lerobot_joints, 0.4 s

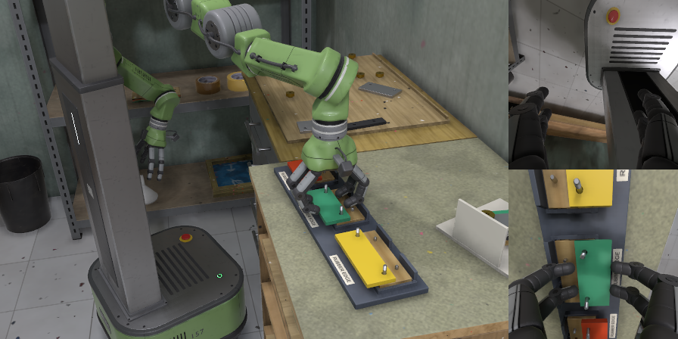R joints 89 25 45 26 141 117 -111, 87 -747 894, 0 0 -100, -95 31 0, 45, tips 18 -31 131, 18 30 131, -18 31 131, -18 -29 131. L joints -6 -33 16 62 159 83 -110, 58 188 552, -42 0 -91, 0 -100 0, 126, tips 18 74 147, 18 -74 147, -18 -74 147, -18 74 147. Torso joints 748. Base. Camera -452 -1395 1465, 44 74 -50, 84 -53 -5
{"right_j1.pos": 89.4, "right_j2.pos": 24.8, "right_j3.pos": 44.7, "right_j4.pos": 25.5, "right_j5.pos": 141.1, "right_j6.pos": 116.7, "right_j7.pos": -110.7, "right_grip.pos": 36, "right_thumb_x.pos": 18.0, "right_thumb_y.pos": -31.0, "right_thumb_z.pos": 130.9, "right_index_x.pos": 18.4, "right_index_y.pos": 30.4, "right_index_z.pos": 130.9, "right_middle_x.pos": -18.4, "right_middle_y.pos": 30.6, "right_middle_z.pos": 130.9, "right_ring_x.pos": -18.4, "right_ring_y.pos": -29.4, "right_ring_z.pos": 130.9, "left_j1.pos": -5.6, "left_j2.pos": -32.7, "left_j3.pos": 15.5, "left_j4.pos": 62.2, "left_j5.pos": 158.7, "left_j6.pos": 82.7, "left_j7.pos": -109.6, "left_grip.pos": 100, "left_thumb_x.pos": 18.4, "left_thumb_y.pos": 74.0, "left_thumb_z.pos": 146.6, "left_index_x.pos": 18.4, "left_index_y.pos": -74.1, "left_index_z.pos": 146.5, "left_middle_x.pos": -18.4, "left_middle_y.pos": -74.1, "left_middle_z.pos": 146.5, "left_ring_x.pos": -18.4, "left_ring_y.pos": 74.1, "left_ring_z.pos": 146.5, "t1.pos": 747.7, "forward.pos": 0.0, "left.pos": 0.0, "turn_left.pos": 0.0}

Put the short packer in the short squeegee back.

{"right_j1.pos": 89.4, "right_j2.pos": 24.2, "right_j3.pos": 49.5, "right_j4.pos": 24.7, "right_j5.pos": 138.1, "right_j6.pos": 121.9, "right_j7.pos": -113.6, "right_grip.pos": 39, "right_thumb_x.pos": 18.1, "right_thumb_y.pos": -33.1, "right_thumb_z.pos": 131.9, "right_index_x.pos": 18.4, "right_index_y.pos": 32.1, "right_index_z.pos": 131.3, "right_middle_x.pos": -18.4, "right_middle_y.pos": 33.3, "right_middle_z.pos": 131.9, "right_ring_x.pos": -18.4, "right_ring_y.pos": -32.6, "right_ring_z.pos": 131.4, "left_j1.pos": -5.5, "left_j2.pos": -32.7, "left_j3.pos": 15.5, "left_j4.pos": 62.2, "left_j5.pos": 158.7, "left_j6.pos": 82.7, "left_j7.pos": -109.6, "left_grip.pos": 100, "left_thumb_x.pos": 18.4, "left_thumb_y.pos": 74.0, "left_thumb_z.pos": 146.6, "left_index_x.pos": 18.4, "left_index_y.pos": -74.1, "left_index_z.pos": 146.5, "left_middle_x.pos": -18.4, "left_middle_y.pos": -74.1, "left_middle_z.pos": 146.5, "left_ring_x.pos": -18.4, "left_ring_y.pos": 74.1, "left_ring_z.pos": 146.5, "t1.pos": 747.8, "forward.pos": 0.1, "left.pos": 0.0, "turn_left.pos": 0.0}
